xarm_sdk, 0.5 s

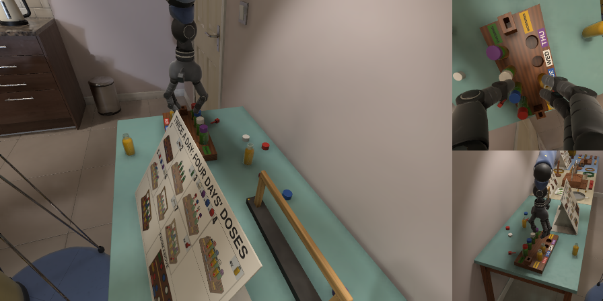R 701 -11 145, -2 3 -100, -72 69 3, 50, tips 0 -37 176, 15 36 178, -15 36 178. Camera 337 -680 543, 51 59 -62, 79 -62 6
arm.set_servo_cartesian([700.8, -10.7, 145.4, 178.3, 0.4, -133.9])
arm.set_gripper_position(281)
arm.move_thumb(0.0, -36.9, 176.3)
arm.move_index(15.2, 36.2, 178.1)
arm.move_middle(-15.2, 35.6, 177.9)

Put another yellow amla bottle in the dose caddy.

arm.set_servo_cartesian([748.7, -129.6, 154.4, 179.0, 0.0, -133.9])
arm.set_gripper_position(282)
arm.move_thumb(0.0, -37.0, 176.2)
arm.move_index(15.2, 36.3, 178.0)
arm.move_middle(-15.2, 36.2, 177.8)
